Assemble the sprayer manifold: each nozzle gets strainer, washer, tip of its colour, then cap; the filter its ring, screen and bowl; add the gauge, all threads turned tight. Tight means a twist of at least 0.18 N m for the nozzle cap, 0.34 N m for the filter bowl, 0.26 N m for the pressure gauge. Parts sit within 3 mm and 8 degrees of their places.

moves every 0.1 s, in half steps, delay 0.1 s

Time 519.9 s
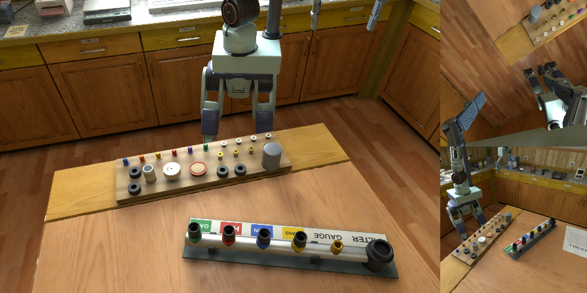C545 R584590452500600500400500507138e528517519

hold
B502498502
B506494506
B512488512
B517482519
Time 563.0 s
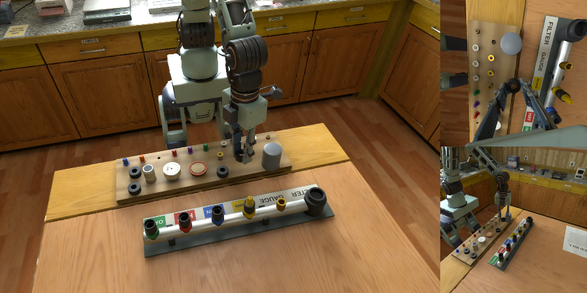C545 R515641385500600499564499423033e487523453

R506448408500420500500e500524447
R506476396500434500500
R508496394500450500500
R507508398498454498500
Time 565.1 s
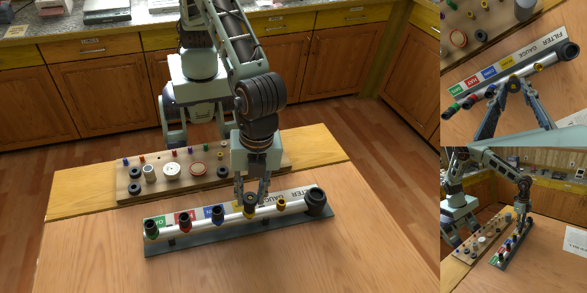C545 R518642350500600500600500501033e486541425

R498516500
R498510500
hold
hold
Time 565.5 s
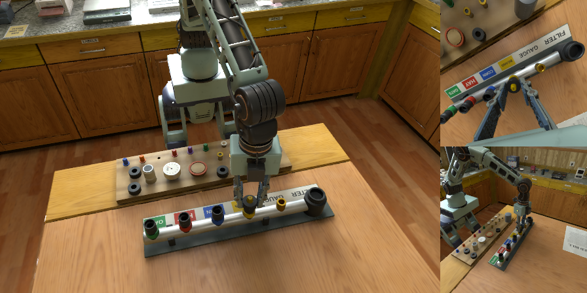C545 R518645350500600500600500501033e486542424

R500502500500528500500
R500502500500560500500
R500502500500584500500
R500502500500600500500
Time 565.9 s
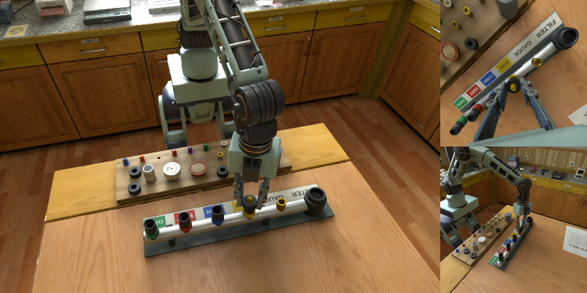C545 R518645350500600500596500471033e488541425

R500502500500608500500
R500502500500610500500
R500502500500610500500
R500502500500608502500
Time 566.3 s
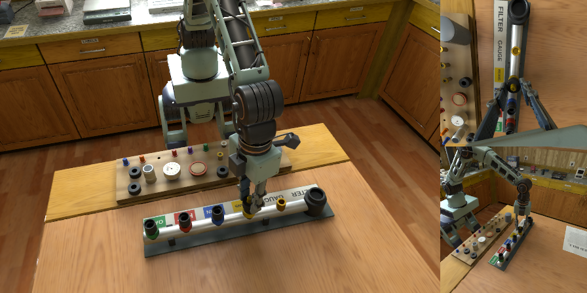C545 R518645350501600500545500411033e493541426

R500502500500610502500
R500502500500608500500e533502507
R500502500500608500500
R500502500500608502500
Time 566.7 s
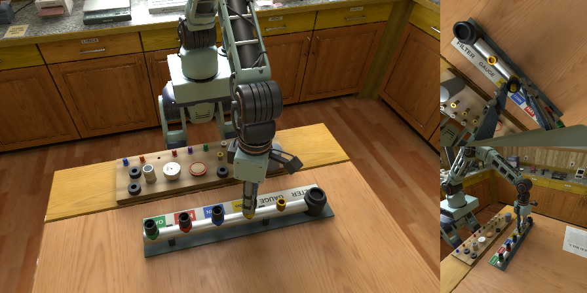C545 R518645350501600500464500407033e499540428

R500502500500610502500
R500502500500606500500
R500502500500608500500
R500502500500608502500
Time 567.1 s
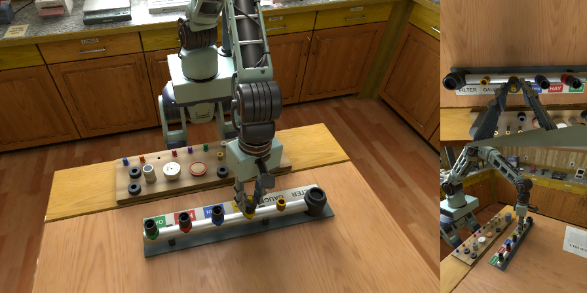C545 R518645350501600500407501464033e505541429

R500502500502608500500
R500502500500608500500
R500502500500606502500
R500502500500608500500
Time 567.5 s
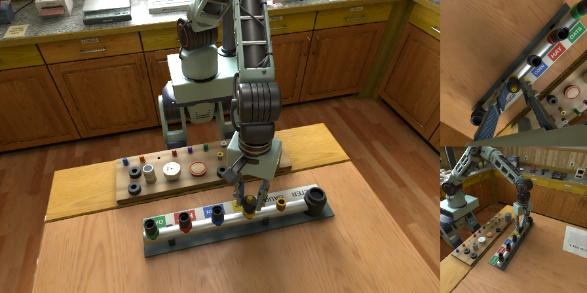C545 R518645350501600500410501544033e510542430

R500502500500610500500
R500502500500610502500e537514504
R500502500500610502500
R500502500500610502500
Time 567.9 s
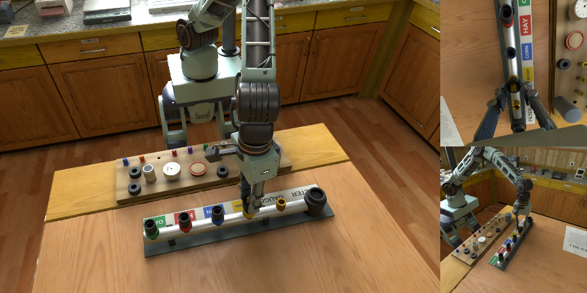C545 R518645350501600500472500596033e517544431

R500502500500608500500
R500502500500610500500
R500502500500606502500
R500502500500606502500
